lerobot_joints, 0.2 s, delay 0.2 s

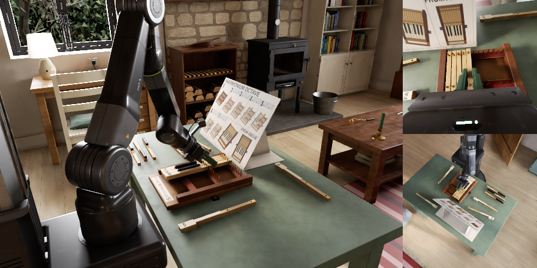R joints -39 41 113 71 -30 145, 463 168 58, 71 -3 -71, -4 -100 0, 11. Torso joints 431. Base. Camera -6 -685 581, 41 82 -39, 89 -46 -3
{"j1.pos": -39.5, "j2.pos": 40.8, "j3.pos": 113.4, "j4.pos": 70.6, "j5.pos": -30.1, "j6.pos": 144.7, "grip.pos": 10, "t1.pos": 430.6, "forward.pos": 0.0, "left.pos": 0.0, "turn_left.pos": 0.0}

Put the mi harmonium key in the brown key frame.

{"j1.pos": -39.4, "j2.pos": 40.7, "j3.pos": 113.4, "j4.pos": 70.8, "j5.pos": -30.0, "j6.pos": 144.3, "grip.pos": 24, "t1.pos": 430.6, "forward.pos": 0.0, "left.pos": 0.0, "turn_left.pos": 0.0}
